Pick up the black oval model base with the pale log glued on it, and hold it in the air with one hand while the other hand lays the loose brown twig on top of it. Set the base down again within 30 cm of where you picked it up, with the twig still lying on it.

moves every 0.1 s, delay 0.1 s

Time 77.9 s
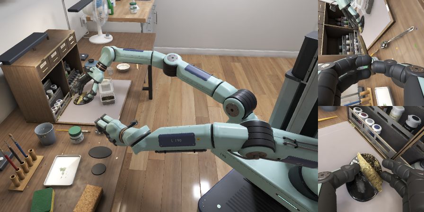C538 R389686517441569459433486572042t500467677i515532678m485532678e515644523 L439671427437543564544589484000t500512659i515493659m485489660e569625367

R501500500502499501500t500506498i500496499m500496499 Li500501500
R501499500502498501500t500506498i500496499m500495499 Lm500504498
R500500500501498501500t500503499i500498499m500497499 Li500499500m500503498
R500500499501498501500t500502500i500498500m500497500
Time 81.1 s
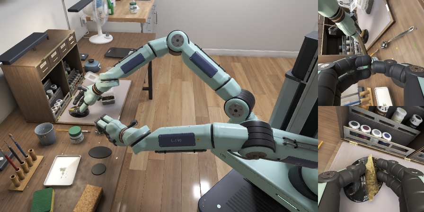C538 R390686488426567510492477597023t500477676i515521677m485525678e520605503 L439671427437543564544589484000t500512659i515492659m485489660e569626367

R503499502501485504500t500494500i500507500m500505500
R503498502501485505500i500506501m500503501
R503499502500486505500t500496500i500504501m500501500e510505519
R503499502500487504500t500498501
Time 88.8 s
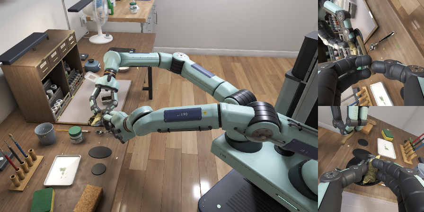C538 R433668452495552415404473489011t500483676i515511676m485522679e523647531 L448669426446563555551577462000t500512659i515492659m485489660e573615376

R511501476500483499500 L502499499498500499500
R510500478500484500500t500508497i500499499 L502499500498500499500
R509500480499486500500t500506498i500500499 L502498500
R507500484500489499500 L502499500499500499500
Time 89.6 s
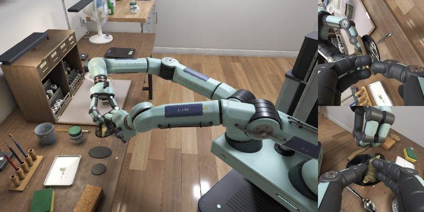C538 R439669440521551417412473461011t500483676i515511676m485522679e510646517 L449668426447566553553575460000t500512659i515492659m485489660e574615378

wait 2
L500501500
L500503500
L499506500501500500500
L498507500
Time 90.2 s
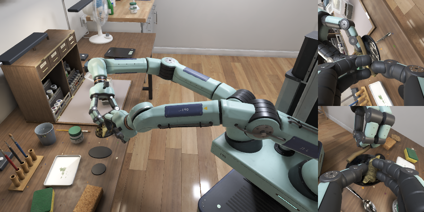C538 R439669440521551417412473462011t500483676i515511676m485522679e510646517 L449670426447566553553575460000t500512659i515492659m485489660e574615378

L498508499501499500500
L498507499
L498506500
L498505500501500500500
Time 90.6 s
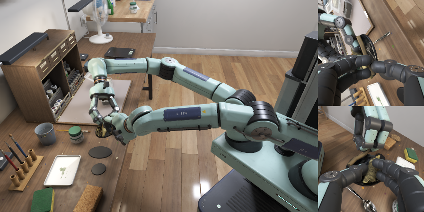C538 R439669440521551417412473462011t500483676i515511676m485522679e510646517 L448672426446565553553575461000t500512659i515492659m485489660e573617377

hold
L500501499
L500500500
Lt500499500m500503499
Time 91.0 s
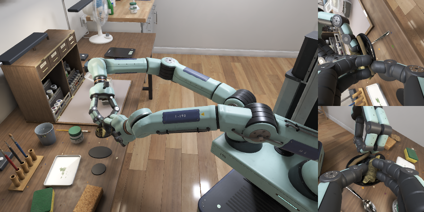C538 R439669440521551417412473462011t500483676i515511676m485522679e510646517 L447673426446565554553576462000t500512659i515492659m485489660e572618377

Lm500501500
Lt500501500m500499500
Li500499500
Lt500502500i500498500m500498500
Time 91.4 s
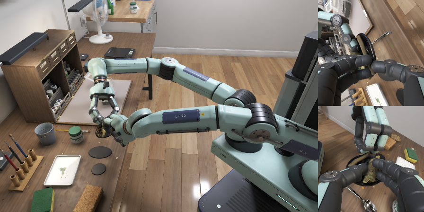C538 R439669440521551417412473462011t500483676i515511676m485522679e510646517 L447674426446565554553576462000t500512659i515492659m485489661e572618377

Li500498500m500498500
Lt500504500i500496500m500496500
Lt500505500i500494501m500495500
Li500494501
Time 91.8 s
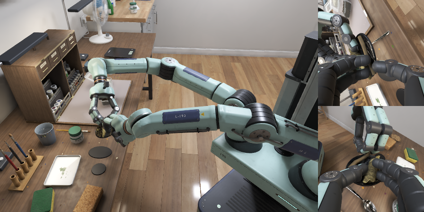C538 R439669440521551417412473462011t500483676i515511676m485522679e510646517 L447674426446565554553576462005t500515659i515489659m485486661e572618377

Li500495501
hold
Lm500500499
hold
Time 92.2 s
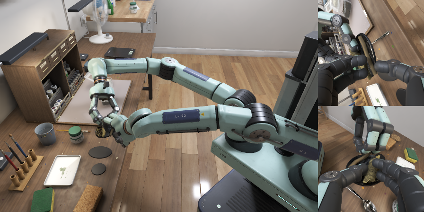C538 R439669440521551417412473462011t500483676i515511676m485522679e510646517 L447674426446565554553576462013t500519659i515483660m485483660e572618377

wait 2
L502497499
L505493497
L510487494
L514482491
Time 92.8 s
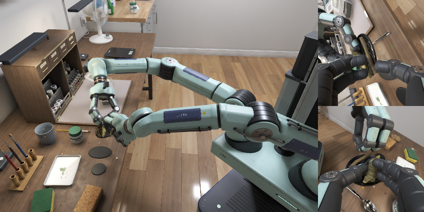C538 R439669440521551417412474462011t500483676i515511676m485522679e510646517 L450670425446565554553576462013t500519659i515483660m485483660e574614376

R500500502500501500500 L519475486
R498500504500503500500 L524472482t500501499i500498500m500498500
R496499509500506501500 L531473480500500499500t500505499i500495500m500495500
R494499514500509501500 L537477480t500508500i500492500m500492500
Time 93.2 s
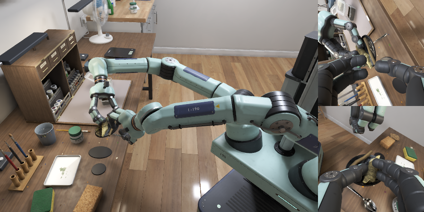C538 R438669442517551416410473465011t500483676i515511676m485522679e512646519 L459660418446565554553576462016t500520658i515481660m485481660e584599369

R491499520499512501500e515506520 L542482481t500511501i500490500m500490500e536461483
R489499522499515501500e518508523 L544486482t500512502i500489500m500489500
R488500525499516500500 L543489484t500511502i500488502m500488502
R488499525500517501500 L541491485t500511507i500488508m500488508
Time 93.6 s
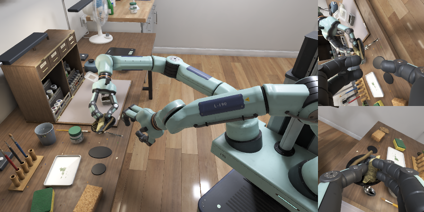C538 R432669453497551414405472487011t500483676i515511676m485522679e519648528 L480653410446565554553576462046t500535661i515467661m485467661e600583361

R487499525500517501500 L534493487i500491508m500492508
R486499524500517501500t500507497i500499499 L526494491i500495506m500495506
R485500523500517501500 L517496494t500501502
R484500522500517501500t500506498 L511497496t500501501
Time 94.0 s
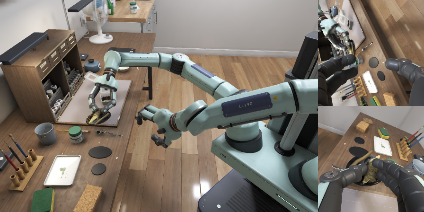C538 R425669463475551418405471511011t500483676i515510675m485522679e528648535 L490651406446565554553576462059t500541667i515460669m485460669e610577356

R483500521500517501500t500508497i500499500m500486495e515503512
R483501520500516501500t500510496i500498499m500485494 L502500499t500500499
R482502519500516501500t500512495i500496499m500483494 Lt500501500
R481501517500517501500t500507498i500501501m500487496
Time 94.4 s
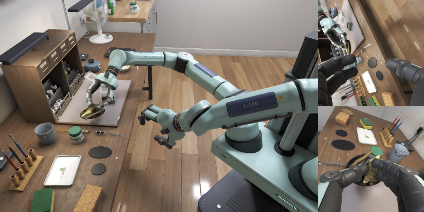C538 R417669472456550426411470533009t500483676i515508675m485522679e533648540 L491650406446565554553575462060t500542667i515460669m485460669e611576355

R479501516500517501500t500508497i500501500m500486495
R478501515501517501500t500507498i500502501m500487495
R478502515501517501500t500509497i500499500m500485495
R479503514501517501500t500511496i500498499m500484494
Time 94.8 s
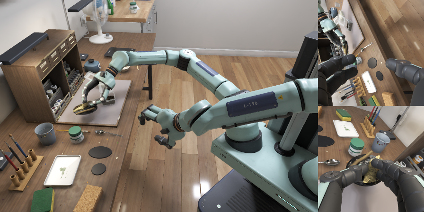C538 R407670478438550439422469554010t500483676i515509675m485522679e536644541 L491651406447565554554575462060t500542667i515460669m485460669e611576355

R478506515501517501500t500513494i500496498m500482493e501488498
R478511514501516501500t500514494i500496498m500481493
R483520510501513501500t500516493i500495498m500479492
R489527506501509501500
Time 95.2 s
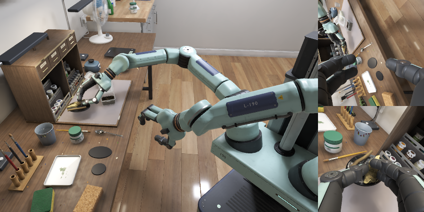C538 R399675484428550453434468568006t500485675i515505673m485522679e535640539 L491651406447565554554575462060t500542667i515460669m485460669e611576355

R495527503m500478491
R498523501m500477491
R500516500t500509496i500503501m500481493
R501510500t500504499i500507503m500485495
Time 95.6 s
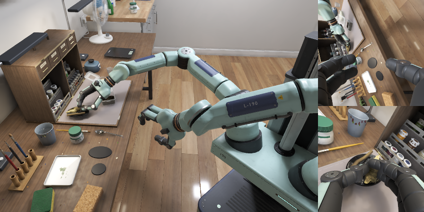C538 R398685484426550456436467570005t500485675i515503673m485522679e535642539 L491651406447565554554575462060t500542667i515460669m485460669e611576355

R501506500
R500504500
R500503500t500507498m500486495
R500502500
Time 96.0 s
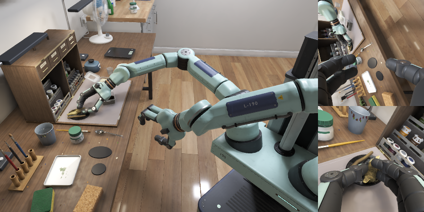C538 R398687485426550456436467570010t500483676i515510675m485521679e535643539 L491651406447565554554575462060t500542667i515460669m485460669e611576355

hold
R500501499
hold
hold
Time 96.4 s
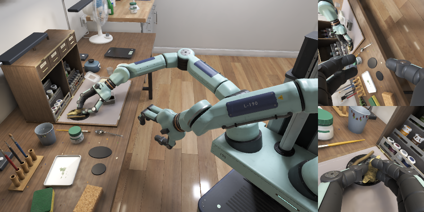C538 R398687484426550456436467570010t500483677i515510675m485522679e534644539 L491651406447565554554575462060t500542667i515460669m485460669e611576355

hold
Rt500504499m500493498
R500499500t500499500m500499500
R500498500m500501500
R500497500i500501500
R501494500t500499500i500502500m500501500
